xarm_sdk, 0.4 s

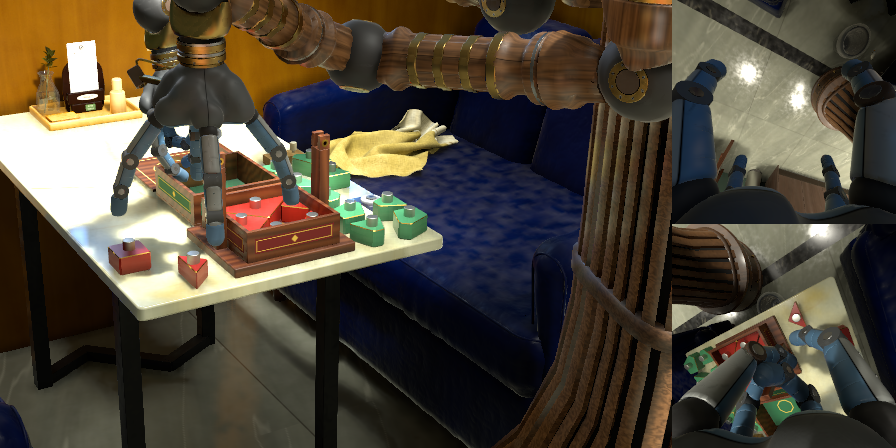R 628 -341 206, -17 21 -96, 57 -77 -27, 0, tips 0 12 159, 24 0 179, 0 -25 113, -25 0 179. L 653 184 358, 0 0 -100, 0 -100 0, 195, tips 0 110 179, 110 0 179, 0 -110 179, -110 0 179. Base. Camera 772 1526 895, -20 -90 -39, -98 20 2
right.set_servo_cartesian([627.8, -340.5, 206.4, -164.5, 0.5, 36.6])
right.set_gripper_position(0)
right.move_thumb(0.0, 11.8, 158.7)
right.move_index(24.4, -0.2, 179.1)
right.move_middle(0.0, -24.6, 112.9)
right.move_ring(-24.8, 0.1, 178.9)
left.set_servo_cartesian([652.6, 184.2, 357.7, -179.8, 0.1, 0.0])
left.set_gripper_position(850)
left.move_thumb(0.0, 109.7, 178.9)
left.move_index(109.8, 0.0, 178.8)
left.move_middle(0.0, -109.8, 178.8)
left.move_ring(-109.8, 0.0, 178.8)
base.move(0.0, 0.0, 0.0)

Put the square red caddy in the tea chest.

right.set_servo_cartesian([722.6, -375.6, 112.3, -164.6, 0.1, 54.1])
right.move_thumb(0.0, 14.5, 155.6)
right.move_index(24.3, -0.2, 179.2)
right.move_middle(0.0, -26.3, 114.1)
right.move_ring(-24.8, 0.1, 179.2)
left.set_servo_cartesian([652.5, 183.9, 357.7, -179.9, 0.2, 0.0])
base.move(-0.1, 0.0, 0.0)
